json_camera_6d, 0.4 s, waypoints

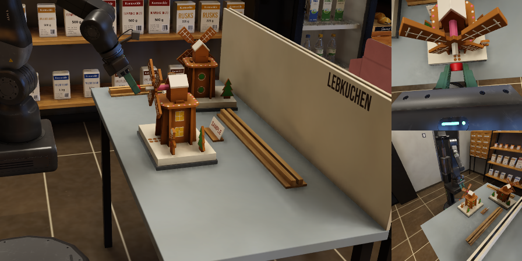R -188 -132 1646, 44 75 49, 31 39 -87, 25. Base. Camera 775, 4 -91 -40
{"arm": {"position": [-0.188, -0.132, 1.646], "rotation": [0.842, -0.537, 0.057, 0.308, 0.390, -0.868], "gripper": 0.025}, "base": [0.000, 0.000, 0.000]}

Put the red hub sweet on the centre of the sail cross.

{"arm": {"position": [-0.170, -0.134, 1.652], "rotation": [0.841, -0.538, 0.058, 0.313, 0.395, -0.864], "gripper": 0.023}, "base": [0.000, 0.000, 0.000]}
